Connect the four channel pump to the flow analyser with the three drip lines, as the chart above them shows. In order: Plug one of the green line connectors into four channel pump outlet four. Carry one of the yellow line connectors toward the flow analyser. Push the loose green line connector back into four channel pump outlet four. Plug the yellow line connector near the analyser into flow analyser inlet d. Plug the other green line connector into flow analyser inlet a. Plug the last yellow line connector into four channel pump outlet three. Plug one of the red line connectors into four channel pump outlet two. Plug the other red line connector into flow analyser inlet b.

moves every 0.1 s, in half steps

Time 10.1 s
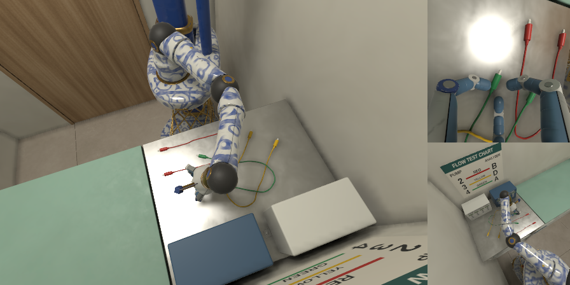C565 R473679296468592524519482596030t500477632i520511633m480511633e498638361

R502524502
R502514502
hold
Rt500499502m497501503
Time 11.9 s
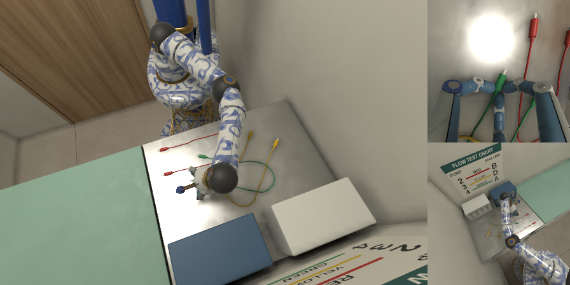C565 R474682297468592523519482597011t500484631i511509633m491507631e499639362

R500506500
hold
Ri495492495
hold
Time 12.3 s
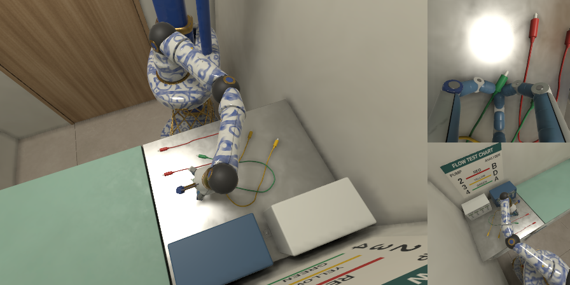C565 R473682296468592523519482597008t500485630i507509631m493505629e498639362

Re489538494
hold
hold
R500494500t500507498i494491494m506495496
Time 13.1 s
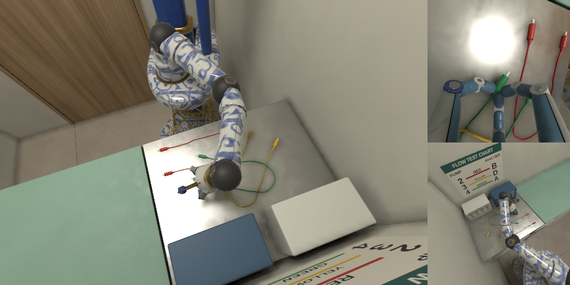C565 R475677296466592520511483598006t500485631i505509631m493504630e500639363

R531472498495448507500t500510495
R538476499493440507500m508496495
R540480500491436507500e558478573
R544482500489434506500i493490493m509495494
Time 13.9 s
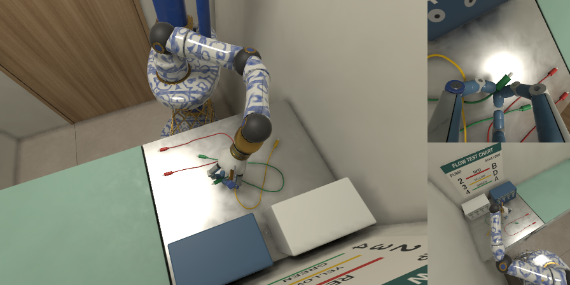C565 R493669294464588470426492567004t500486633i504509631m494503630e519635391

R553496496488434498500t500511493i491489491m511494492
R555498496488434498500t500513491i490488489m512494490
R557500494488434496500i489487488m513493489e511514536
R560504492491434495500e507516521
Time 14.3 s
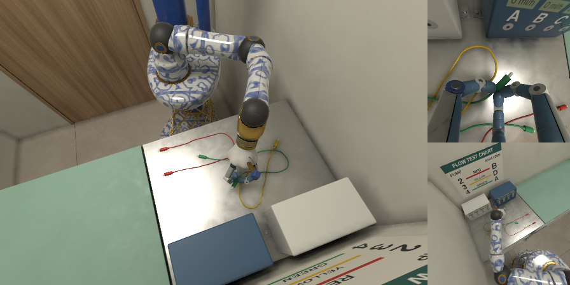C565 R506669292486585450403498524004t500486633i504508631m494503631e522635402

R562508489491434495500e504498515
R569510484491436493500e500486500
R573518482493440491500t500514491e497492490
R568520477495454493500e495498479
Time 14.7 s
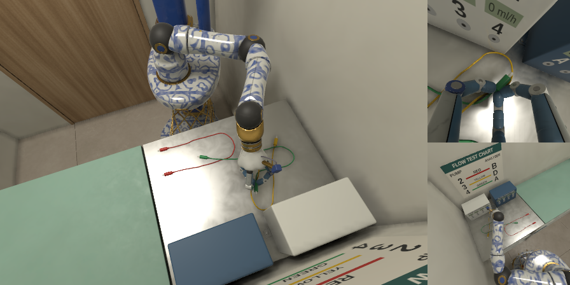C565 R522671289515582445403502476004t500487633i503508631m494503631e523634403

R556518476497470493500e493502477
R537516479501486496500
R521508483
R509504491t500512492i491488490m511494491
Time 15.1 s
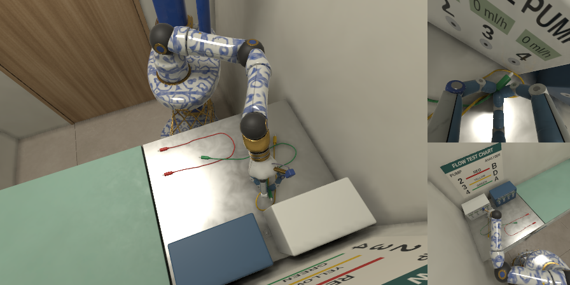C565 R531674284524581447407504464004t500487633i503508631m494503631e521634398

Rt500510494i493489493m509495494
R500500500
Rm509495493
hold
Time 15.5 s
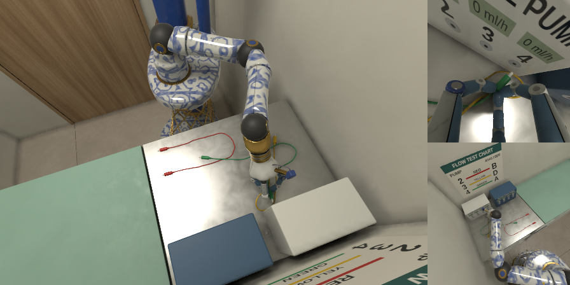C565 R531675284524581447407504464004t500487633i503508632m494503631e521635398

Rt500511493
R500500500498496502500
R500500498497494504500
R498500498497490506500
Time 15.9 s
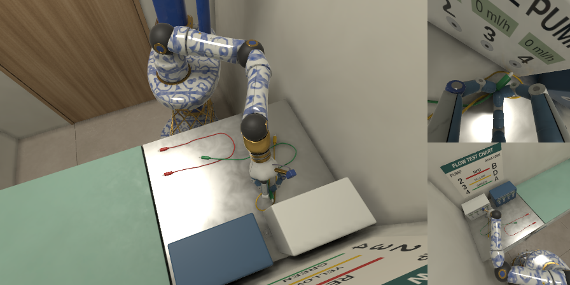C565 R531675284524581446408502462004t500487633i503508632m494503631e521635398

R498500498495486509500
R498500498492484511500
R498500498494484511500
R499500496495486509500
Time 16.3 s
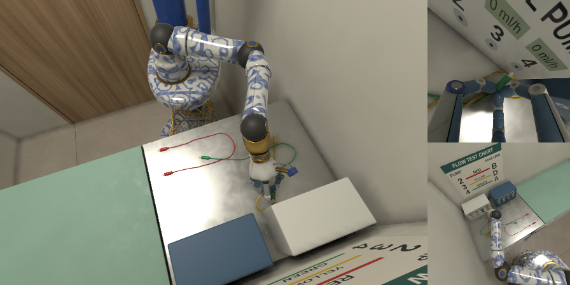C565 R531675283524581446413494451004t500487633i503508632m494503631e521636397

R499500492495488507500
R499498490497492506500
R502498488
R502496488
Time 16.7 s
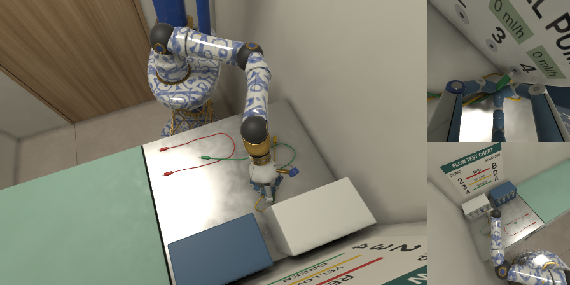C565 R531675281524580446416489446004t500487633i503508632m494503631e520636396

R501496490
R503496492
R501496494i492489492e499508496
R501496496494500497500t500512492i491488490m511494491
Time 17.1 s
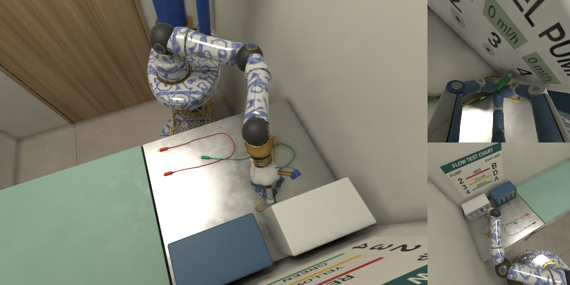C565 R532674280524580446416489446004t500486633i503508632m494503631e520636394

R499494496488500496500t500514491i489488489m513494490
R498490498485502494500t500515490i489487487m514493488
R498486498481502493500
R498484498479502493500e508522529
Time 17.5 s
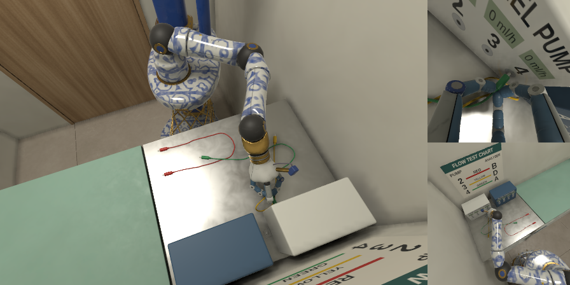C565 R531673280527573438416486448004t500486634i502508631m493502631e521639399

R498486498479502491500i489487488e506528529
R499490496485502494500
Rm514494489
hold
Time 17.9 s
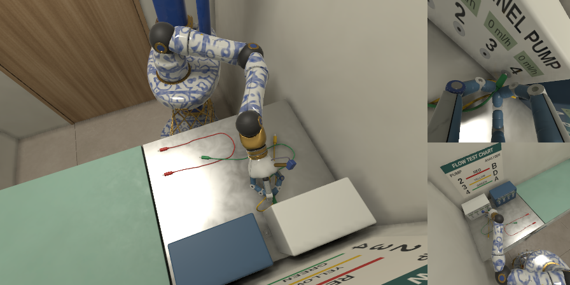C565 R531670280529566430415484450003t500486634i502507631m493501630e522642403

hold
R497498492
R497498490
R498498486
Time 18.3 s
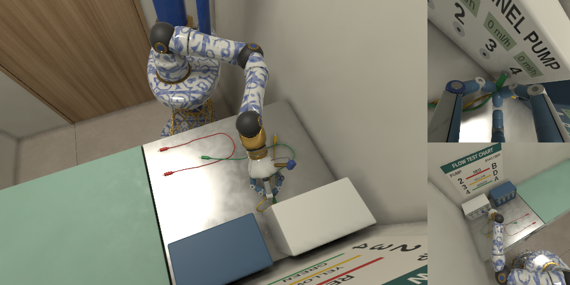C565 R531670279529566430415484450003t500486634i502507631m493501630e522642403

R499498482
R501498482
R500500486
R498498486
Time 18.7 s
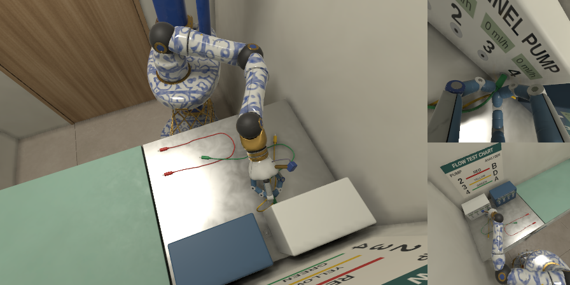C565 R532670278529566431415484449003t500485634i502507631m493501630e522642401

hold
R497498490
R497498492
R497498495
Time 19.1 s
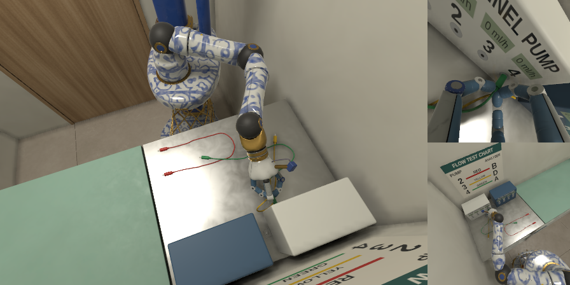C565 R532670278529566430415484449003t500485634i502507631m493501630e522642402

R494498497
hold
hold
R498500500500500500500
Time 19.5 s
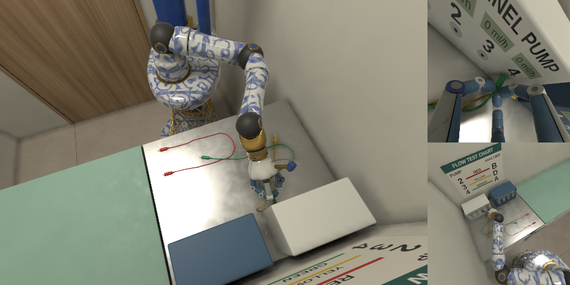C565 R531670278529566430415484449003t500485635i502507631m493501630e522642402

hold
hold
hold
R500500500500500500500
hold
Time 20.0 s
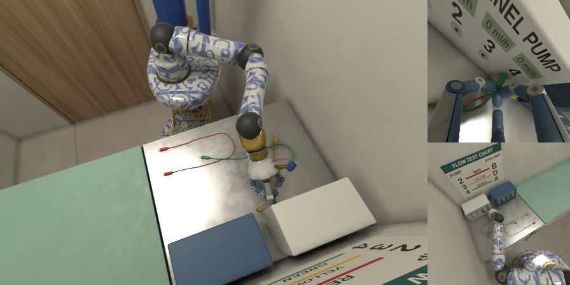C565 R532671278529566431415484449003t500486635i502507631m493501630e522642402

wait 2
Ri489489488
Rt500513490i492490490m512496491
Rt500504495i503496496m501502497
Rt500494498i514502501m490508502
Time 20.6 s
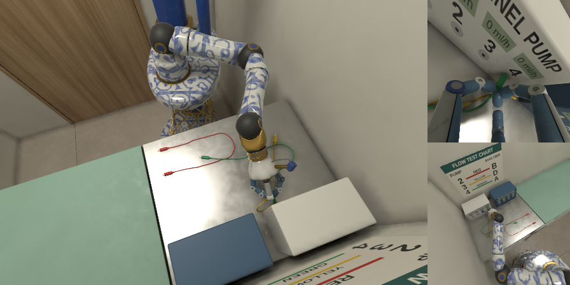C565 R532671278529566431415484449005t500485634i503508630m493502629e522642402

R498498500t500491499i517504502m487510503
Rt500491500i516506504m487509504
Rt500495500i510503502m493505502
Rt500499499i504501500m497502500
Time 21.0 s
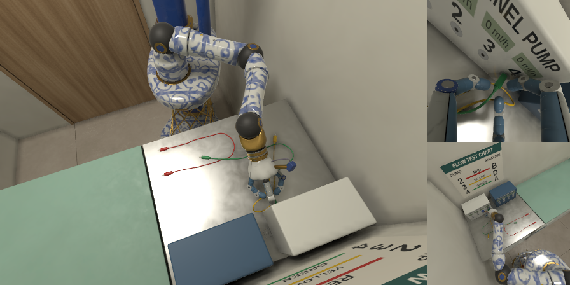C565 R531671278529566431415484449031t500476633i520512633m480512633e522642402

Rt500501500i501499500
R497496504
R493490507
R492484515502492502500
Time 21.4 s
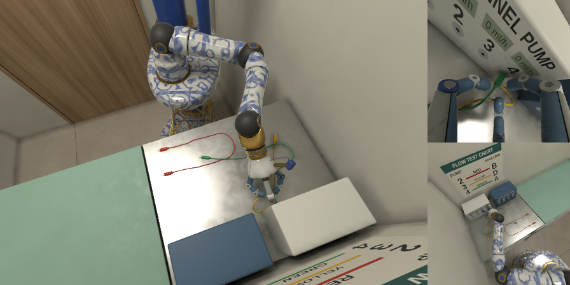C565 R531669280530566431416484448031t500477633i520512633m480512632e522641403

R493478523505482505500
R496474530513470510500
R497472534518460517500
R499472536519452523500e488462460
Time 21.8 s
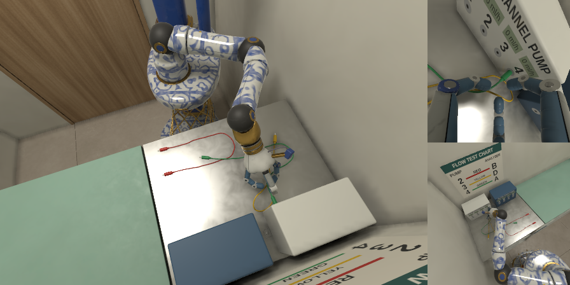C565 R530664287538575446433483428031t500477633i520512633m480512632e522634400

R503472539520446527500e484464457
R506476539518444531500e484466459
R509476538514442530500e483468463
R510482540508440527500e486478468
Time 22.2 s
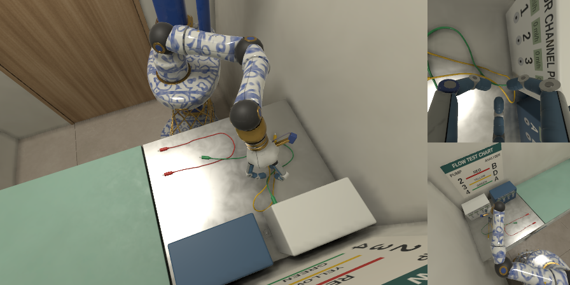C565 R532659296538588471473481406031t500477633i520512633m480512632e519627392

R510486540506438525500e488468482
R510488540503436521500e490450499
R512488540500436516500e491438509
R514492542498436512500e488434510
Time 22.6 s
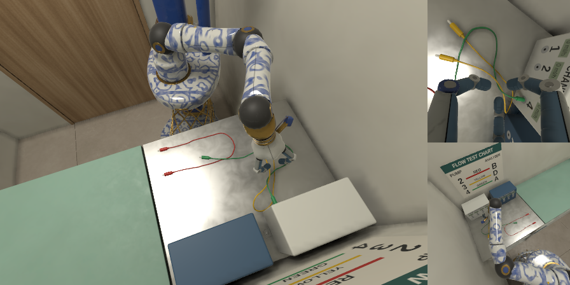C565 R535657306534594489523481405031t500477633i520512633m480512632e517618392

R514498542499434506500e487444506
R512502542500434502500e486452502
R514504540500434500500e484456500
R516508543500434500500e488472498
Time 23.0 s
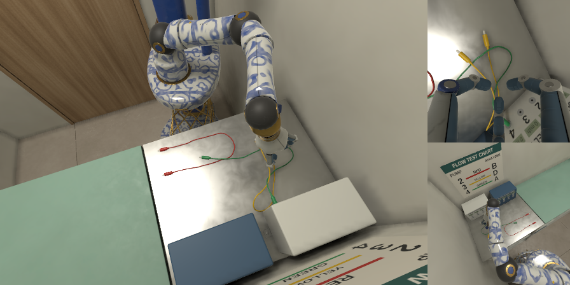C565 R538658316534594506567480428031t500477633i520512633m480512632e514606393

R516516545500436502500e490476497
R519524547500436502500e496486501
R521532551500436500500
R519542547502450500500
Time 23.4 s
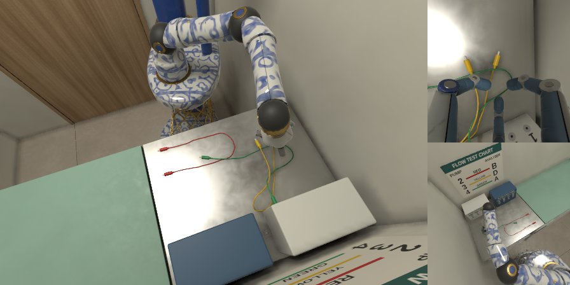C565 R542664327527594521592481467031t500477633i520512633m480512632e513604394

R516546541502470502500
R512540530500486502500
R506530515
R503516507
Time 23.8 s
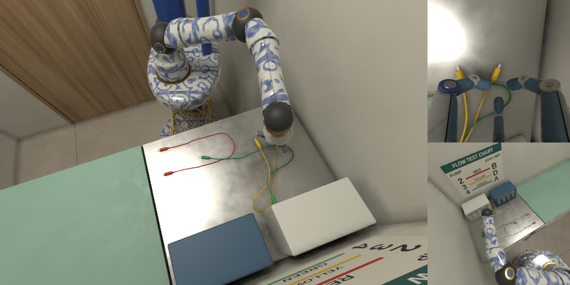C565 R544672332524594523595482476031t500477633i520512633m480512632e516607398

R500506502500500500500
hold
hold
hold
R502504500498498500500
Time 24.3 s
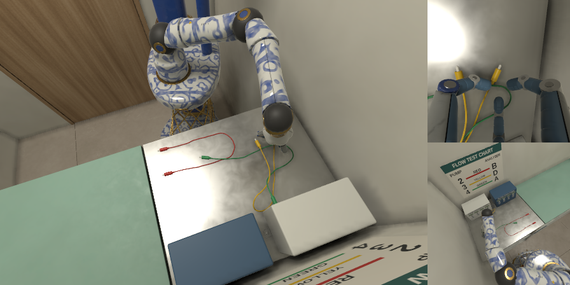C565 R544673332524594523595481476031t500477633i520512633m480512632e516607398

R504514503496498501500
R505524505492496501500
R505532507492494501500
R503534505494496501500
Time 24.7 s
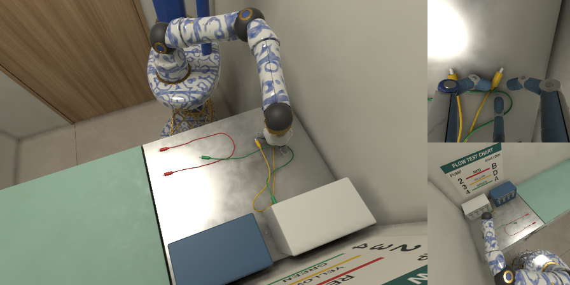C565 R545679333523596519596481481031t500477633i520512633m480512632e517609401

R502532502
R502524502
R502516500
Rt500498502
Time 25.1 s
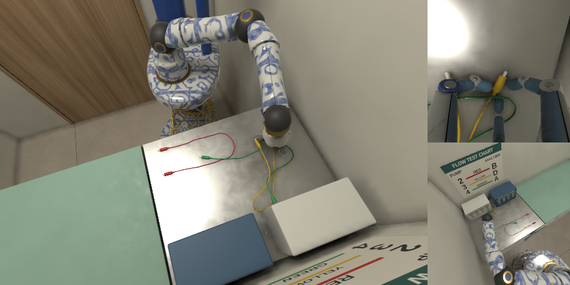C565 R545682333522596518596482481029t500479630i520512633m480512632e518610401

Rt500497503
R502508500
Rt500496504
Rm500499501
Rt500495505
Ri499500500
Rt500502503i495498500m504498500
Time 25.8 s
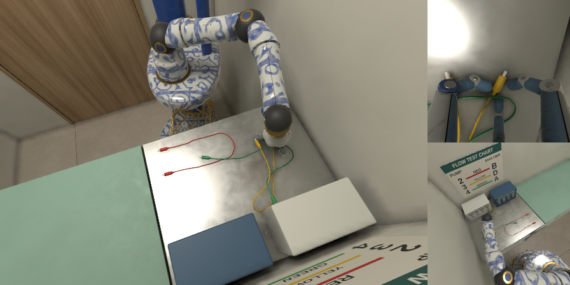C565 R545682333522596518596482481029t500479631i520512633m480511633e518610401

Rt500502502
R504508501t500502502i496497500m505498500
R504506501t500502502i496497500m504497500
Ri496497500m504497500
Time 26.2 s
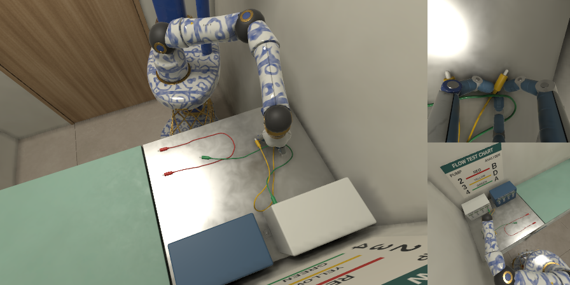C565 R545682333522596518596482481019t500483631i515509633m485509633e518610401

Rt500502502i495497500m504497500
Rt500497502i499500500m504497500
R502508500i500500499m505498500
Rm505498500
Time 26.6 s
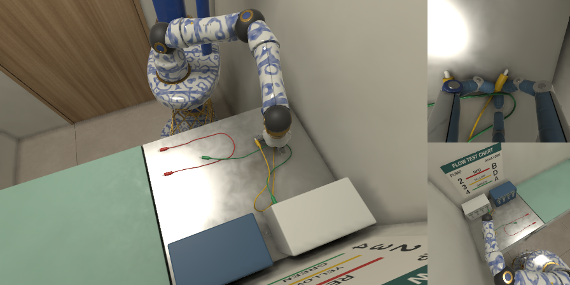C565 R545682333522596518596481481013t500484631i513508633m490506633e518610401

R502506500m504498500
Rt500500501i496497498m502499498
Rt500503500i493495496m504497496
Rt500505498i490493493m507495493
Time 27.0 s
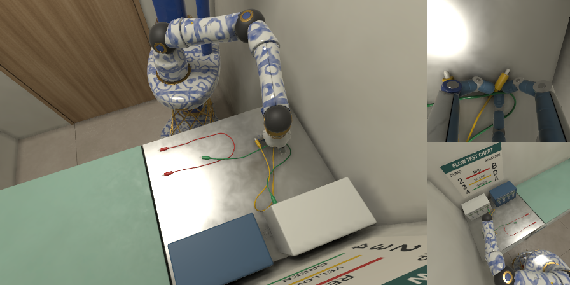C565 R545682333522596518596482481011t500484630i512508632m492505632e518610401

R502508500
Rt500505499m507496495
hold
hold
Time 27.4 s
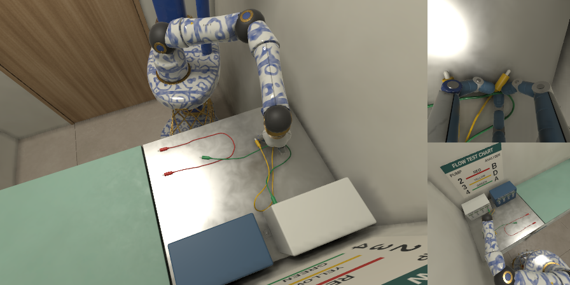C565 R545682333522596518596482481008t500484630i510508631m493504631e518610401

R500496498500500500500t500506498i491493493m508495494
R502492498t500510496i487490490m512493490
R500480500t500509495i489491491m510494492
R500468502t500508496i491492493m508495494
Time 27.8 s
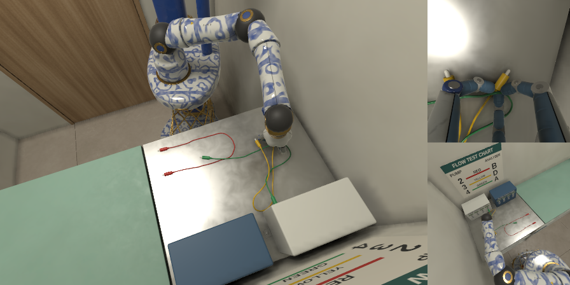C565 R546680333522596518596482481006t500484631i509507631m494503630e518609401

R500464500
R500466500m509495494
R498478500
hold
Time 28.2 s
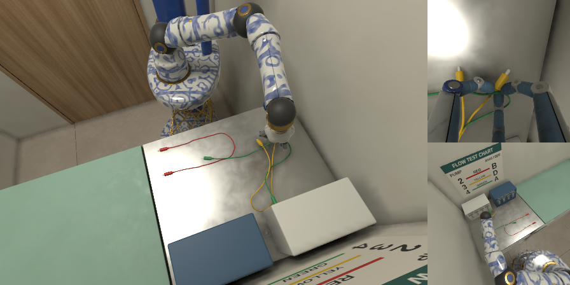C565 R546674333522596518596482481006t500484632i509507631m494503631e517605402

hold
hold
hold
hold
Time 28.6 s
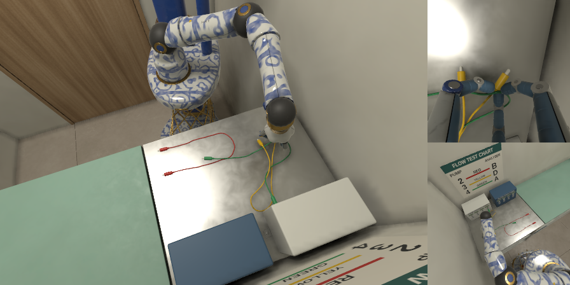C565 R546674333522596518596482481006t500484632i509507631m494503631e516605402

R500500502
hold
hold
R500500500
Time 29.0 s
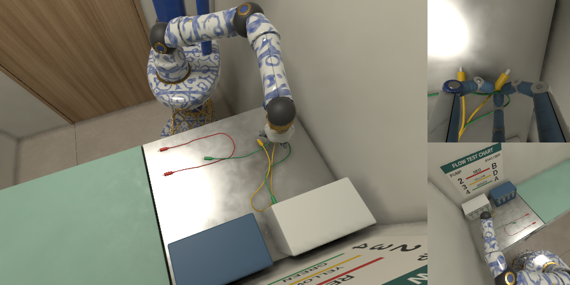C565 R546674333522596518596482481006t500484632i509507631m494503631e517605402

hold
hold
R500500500
hold
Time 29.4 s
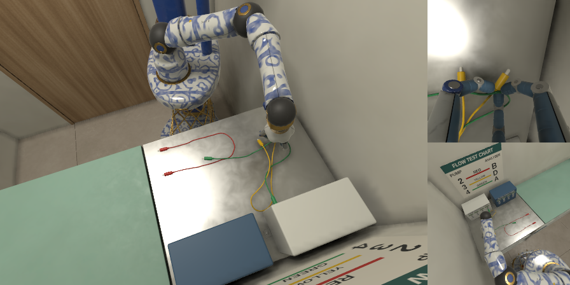C565 R546674333522596518596482481006t500484632i509507631m494503631e517605402

hold
hold
R498498500
R495492495500506500500e500500500
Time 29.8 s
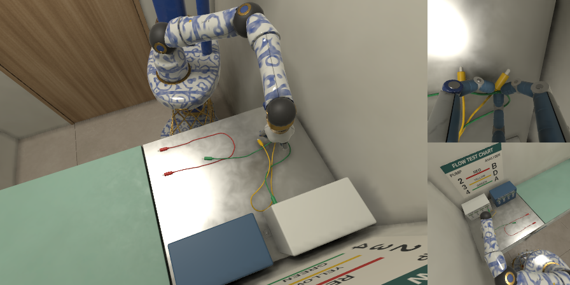C565 R546674333522596518596482481006t500484632i509507631m494503631e517605402

R487486490502514500500e499500496
R473482480506526501500e494494487
R458476468508540499500e489486480
R445476458510552499500e485484476
